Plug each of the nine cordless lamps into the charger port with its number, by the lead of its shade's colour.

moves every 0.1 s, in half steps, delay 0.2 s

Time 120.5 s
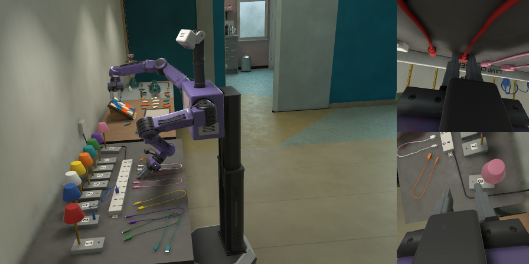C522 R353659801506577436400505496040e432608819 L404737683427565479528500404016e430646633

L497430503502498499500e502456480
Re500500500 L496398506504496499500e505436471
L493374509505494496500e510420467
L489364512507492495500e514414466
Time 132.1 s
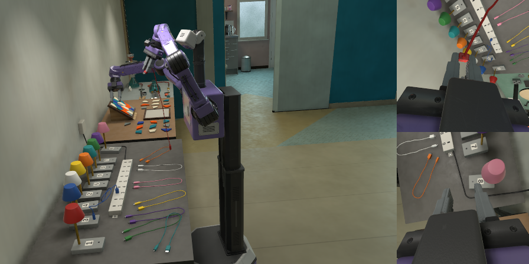C522 R353659801506577436400505496040e432608819 L423593711455589492571531437016e471572640

hold
hold
hold
hold
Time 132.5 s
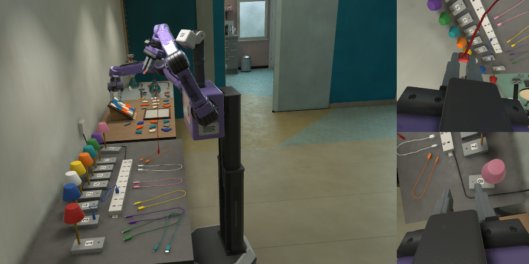C522 R353659801506577436400505496040e432608819 L423593711455589492571531437016e471572640

hold
hold
hold
hold
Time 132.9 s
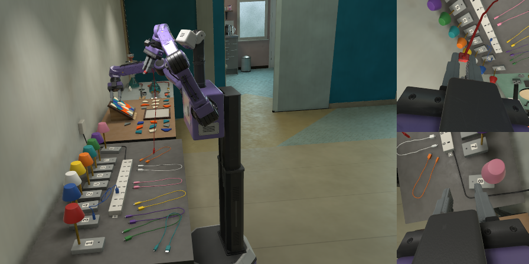C522 R353659801506577436400505496040e432608819 L423593711455589492571531437016e471572640

hold
hold
hold
hold
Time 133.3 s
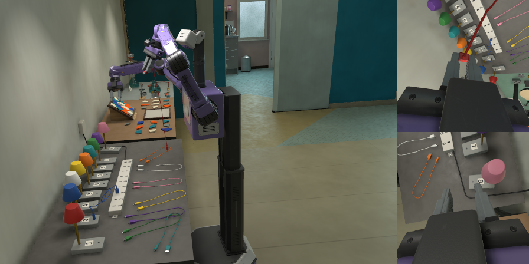C522 R353659801506577436400505496040e432608819 L423593711455589492571531437016e471572640

hold
hold
hold
hold
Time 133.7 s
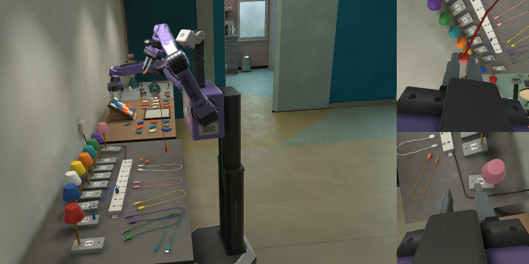C522 R353659801506577436400505496040e432608819 L423593711455589492571531437016e471572640

hold
hold
hold
hold
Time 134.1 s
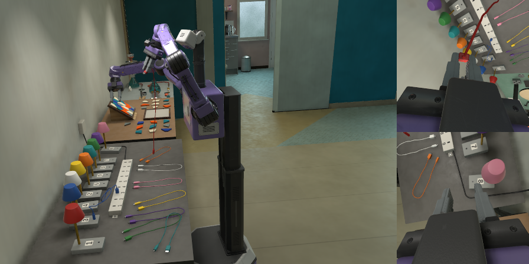C522 R353659801506577436400505496040e432608819 L423593711455589492571531437016e471572640

hold
hold
hold
hold
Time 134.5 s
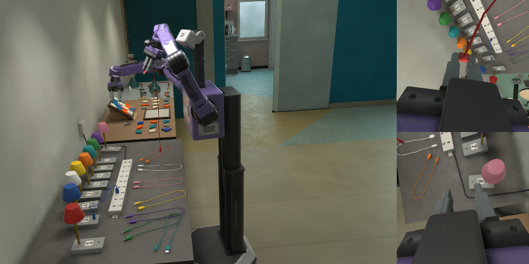C522 R353659801506577436400505496040e432608819 L423593711455589492571531437016e471572640

hold
hold
hold
hold
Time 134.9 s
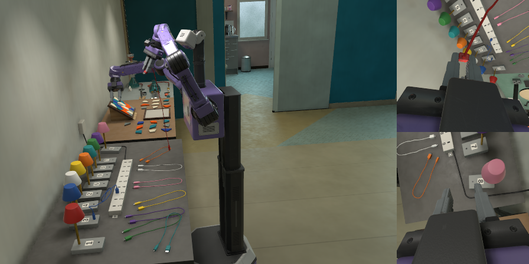C522 R353659801506577436400505496040e432608819 L423593711455589492571531437016e471572640

hold
hold
hold
hold
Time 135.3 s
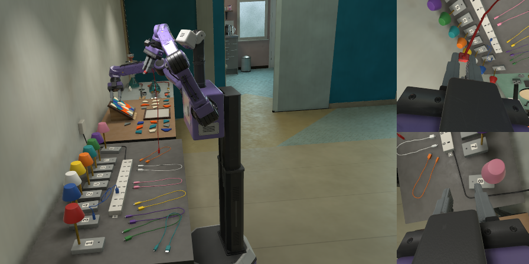C522 R353659801506577436400505496040e432608819 L423593711455589492571531437016e471572640

hold
hold
hold
hold
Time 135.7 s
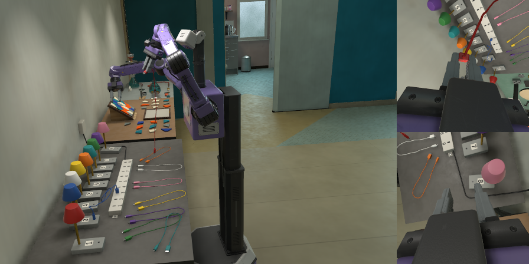C522 R353659801506577436400505496040e432608819 L423593711455589492571531437016e471572640

hold
hold
hold
hold
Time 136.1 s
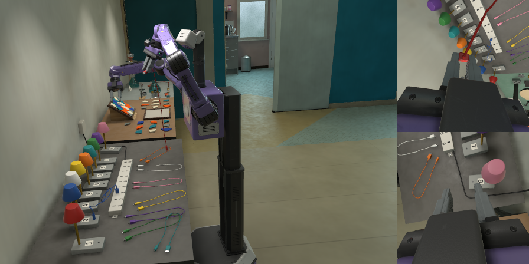C522 R353659801506577436400505496040e432608819 L423593711455589492571531437016e471572640

hold
hold
hold
hold
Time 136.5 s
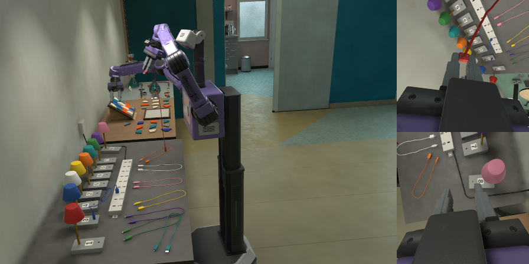C522 R353659801506577436400505496040e432608819 L423593711455589492571531437016e471572640

hold
hold
hold
hold
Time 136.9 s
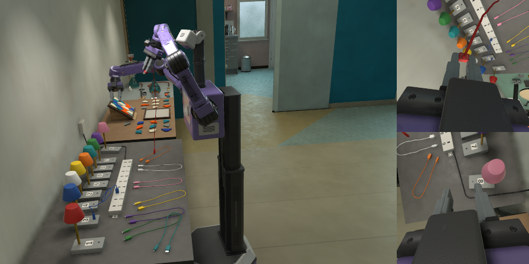C522 R353659801506577436400505496040e432608819 L423593711455589492571531437016e471572640

hold
hold
hold
hold
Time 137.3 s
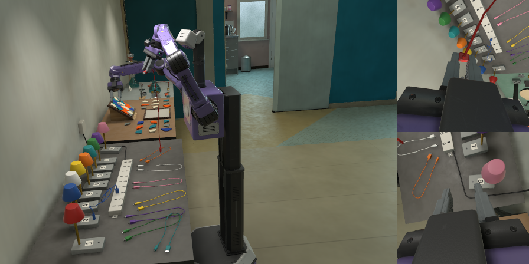C522 R353659801506577436400505496040e432608819 L423593711455589492571531437016e471572640

hold
hold
hold
hold
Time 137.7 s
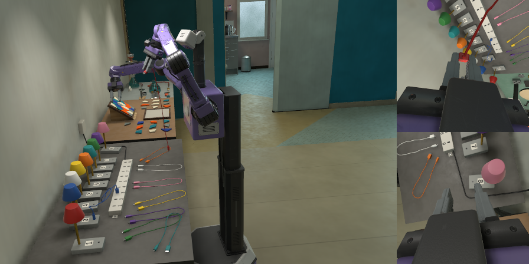C522 R353659801506577436400505496040e432608819 L423593711455589492571531437016e471572640

hold
hold
hold
hold
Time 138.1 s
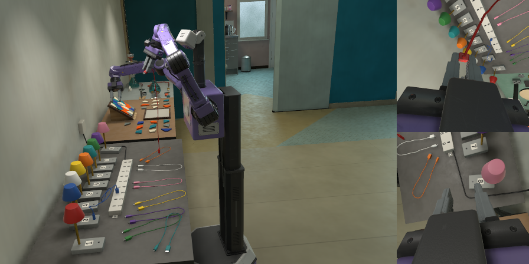C522 R353659801506577436400505496040e432608819 L423593711455589492571531437016e471572640

hold
hold
hold
hold
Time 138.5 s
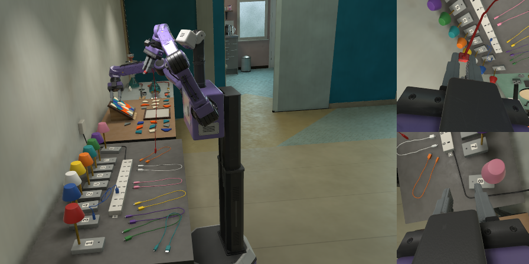C522 R353659801506577436400505496040e432608819 L423593711455589492571531437016e471572640

hold
hold
hold
hold
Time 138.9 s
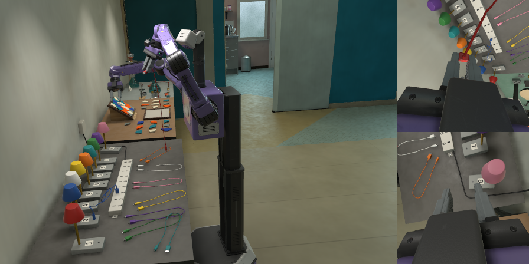C522 R353659801506577436400505496040e432608819 L423593711455589492571531437016e471572640

hold
hold
L501504496501498497500
R500500500499506504500 L505518477502494495500
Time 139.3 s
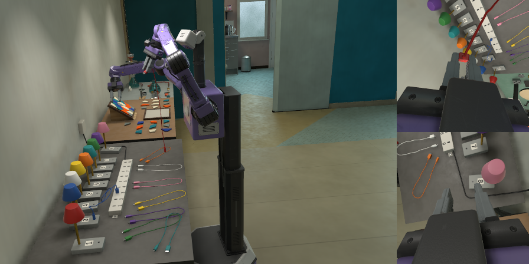C522 R353659801506577436400505496040e432608819 L423593711455589492571531437016e471572640

R497500499499510511500 L509538452503488490500
R496500499499514515500 L512562426506482487500
R495498498500512517500 L514582406509476482500e502526408
R497498497500510513500 L510598399512472479500e496538398
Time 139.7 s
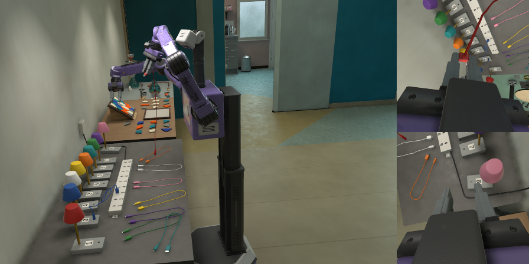C522 R353659801502577436400502499040e433608820 L423597707457590491575529440016e471572637

L501608400516472478500
L493612405516472480500
L488612409519472481500
L484610410519474481500
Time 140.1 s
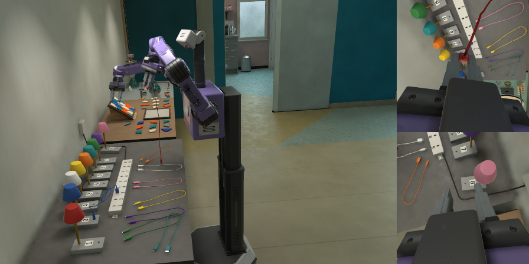C522 R353659801493577436400495505040e439607824 L424613691469595492585525454016e471577621

L482608411519474481500e498576410
L479604408519474481500e502582415
L474602405519474483500e510586418
L470598402519476483500e520588423
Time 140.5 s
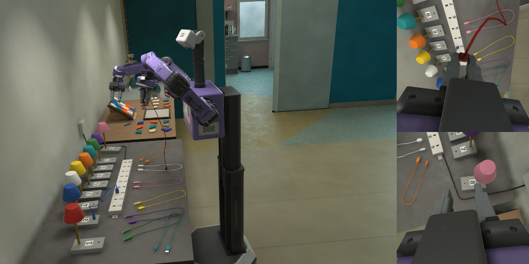C522 R353659801493577436400495505040e439607824 L422631676480598499594519470016e471588605

L467594399518476485500e527586431
L465588398518478485500e530586439
L461582395519478487500
L457578394521480488500
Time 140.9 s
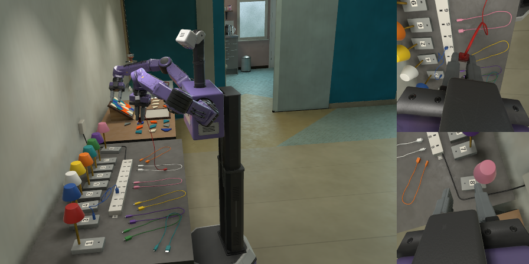C522 R352659801493577436400495505040e439607824 L416647660489599508598512486016e473603591

L454576393522482490500
L450574392525486491500
L448572393527488493500
L447572396530490496500
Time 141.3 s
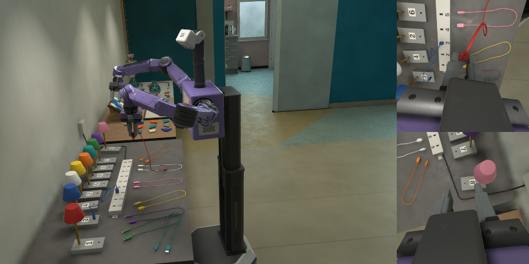C522 R352659801493577436400495505040e439607824 L408662641495598522600505499016e480618582

L448574398531490498500
L447580402532492500500
L447586408532494500500
L450596418532496502500
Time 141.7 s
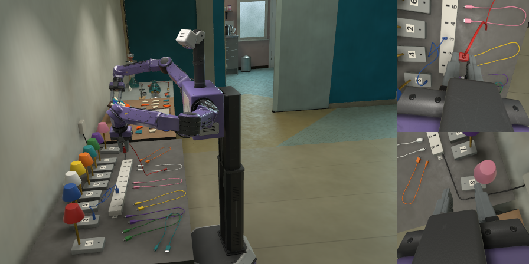C522 R352659801493577436400495505040e439607824 L400674624496592538600502505016e482626580

L453604425530496502500e466544505
L457612437528496501500e457548511
L462620445526496502500e448552514
L468626456522498501500e442558522
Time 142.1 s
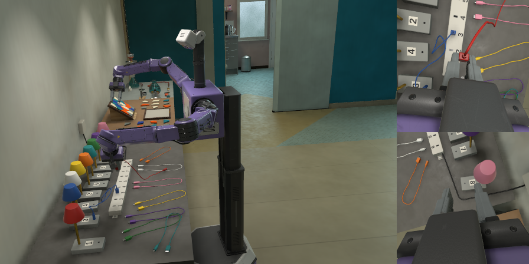C522 R352659801493577436400495505040e439607824 L392691610496584554600501507016e477633580

L473630465518498502500
L479628477511498502500
L487620486507498502500
L492594494
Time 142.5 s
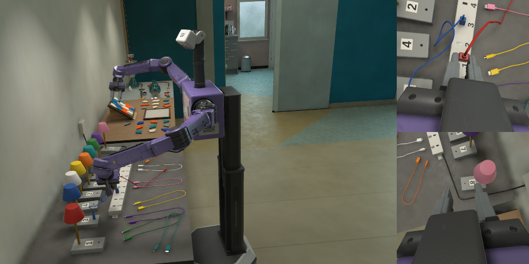C522 R352659801493577436400495505040e439607824 L388709604495578563600500508016e470640583

L496566499
L496534501
L498514501500500500500
hold
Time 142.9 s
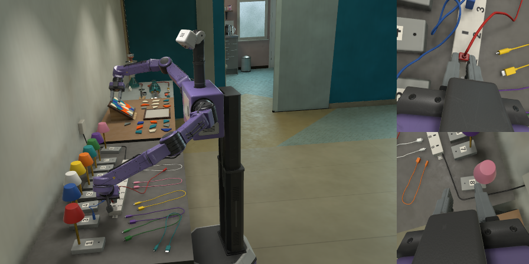C522 R352659801493577436400495505040e439607824 L386725602494576564600500509016e464648587

hold
hold
L501500502
L501502502
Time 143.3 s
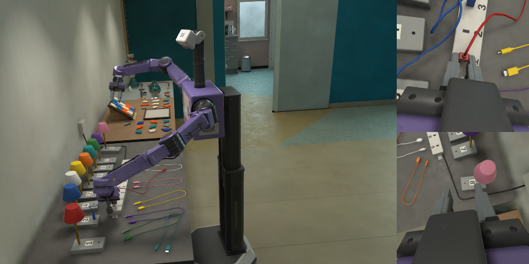C522 R352659801493577436400495505040e439607824 L386726603494576564600500509016e463649588

L501506502
L501510502
L500512500
L500516500
L500520500
L500524500
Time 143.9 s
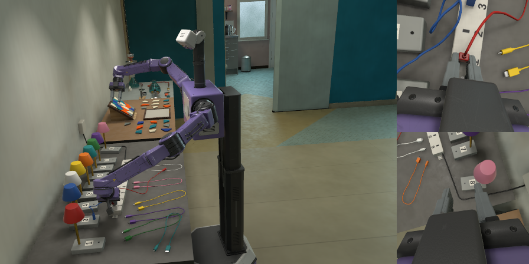C522 R352659801493577436400495505040e439607824 L386727603495576564600500509016e462650589

L500528500
L500532500
L500530500
hold
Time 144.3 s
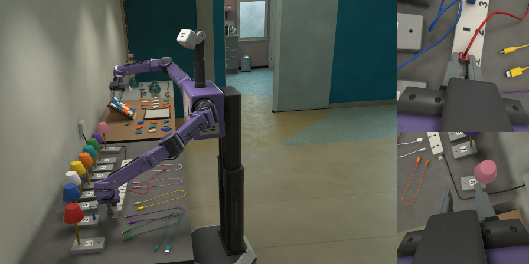C522 R353659801493576436400495505040e439607824 L386729603494576565600501509016e461651590

hold
hold
hold
L500514500
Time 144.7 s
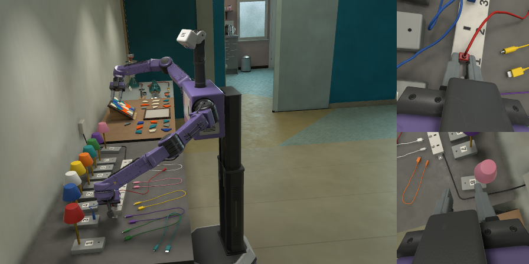C522 R353659801493576436400495505040e439607824 L386730603494575565600500509016e461652590

L500506500497500499524
L500504500
hold
hold
L497496499
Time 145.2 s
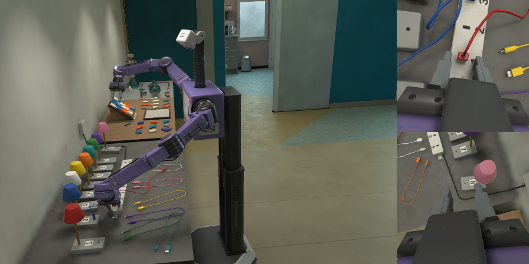C522 R353659801493577436400495505040e439607824 L387730603494576565600500509040e461651590

L500482487
L502460470
L506428449499496496500
L508404438499494490500
